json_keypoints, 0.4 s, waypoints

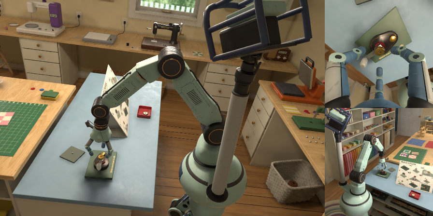R 474 144 114, 1 1 -100, -78 -63 -2, 66, tips 0 -43 147, 35 18 147, -34 22 146. Base. Camera 76 924 958, 15 -82 -55, -96 -25 12
{"arm": {"points": [473.0, 142.3, 234.5, 507.5, 171.0, 115.2, 441.0, 117.0, 113.8], "thumb": [0.0, -42.6, 146.5], "index": [35.5, 18.5, 146.7], "middle": [-33.5, 21.6, 146.4]}, "base": [0.0, 0.0, 0.000]}

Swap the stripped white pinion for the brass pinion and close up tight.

{"arm": {"points": [454.2, 132.1, 276.8, 496.8, 217.9, 183.0, 436.8, 121.8, 144.3], "thumb": [0.0, -57.8, 146.3], "index": [50.7, 28.3, 146.2], "middle": [-49.8, 29.4, 146.1]}, "base": [-0.1, 0.0, 0.000]}
